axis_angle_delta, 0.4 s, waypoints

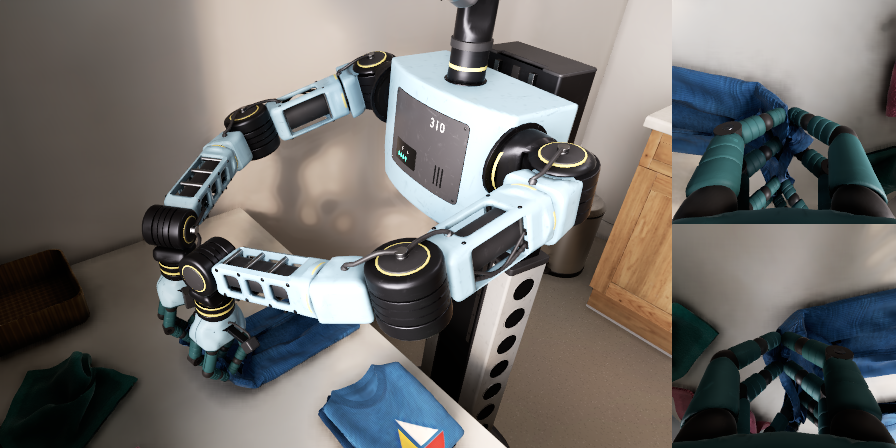R 545 -67 78, 0 3 -100, -100 0 0, 0, tips 18 -10 129, 19 5 128, -19 7 128, -19 -8 129. L 518 34 73, 1 -3 -100, 93 37 0, 0, tips 19 11 129, 19 -5 127, -19 -8 129, -19 8 129. Base. Camera 629 626 759, -40 -73 -56, -89 46 3

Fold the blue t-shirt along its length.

right position: -3.9 -0.7 3.6; rotation: 0.07 0.03 1.00 3.0; gripper: 0.1; thumb: 0.0 1.6 -0.8; index: 0.0 -2.4 -1.6; middle: 0.0 -2.6 -1.7; ring: 0.0 2.6 -1.6
left position: -3.5 -0.7 3.5; rotation: 0.06 0.09 -0.99 3.7; thumb: 0.0 -1.7 -0.9; index: 0.0 2.4 -1.5; middle: 0.0 2.7 -1.7; ring: 0.0 -2.7 -1.7
base: 0.0 0.0 0.0
